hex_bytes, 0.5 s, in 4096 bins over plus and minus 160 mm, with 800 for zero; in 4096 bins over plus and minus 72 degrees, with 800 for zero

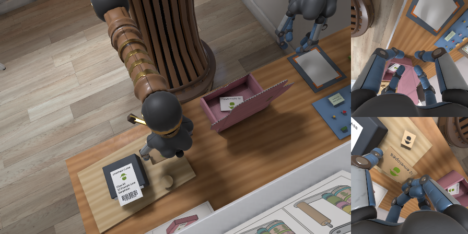R -54 680 151, 1 100 -1, 91 0 42, 92, tips 0 -99 180, -15 0 151, -2 12 179, 25 0 113. L 357 623 478, -1 96 -29, 98 6 18, 46, tips 0 32 179, 33 0 179, 0 -33 178, -33 0 179. Base. Camera 1601, -7 94 34, 100 7 0

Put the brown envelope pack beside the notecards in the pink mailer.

B87C5378F7F57CD91F9C18008008008008008008008008008008008008068007FA800800800C49800800800800800800800800800800800800800800800
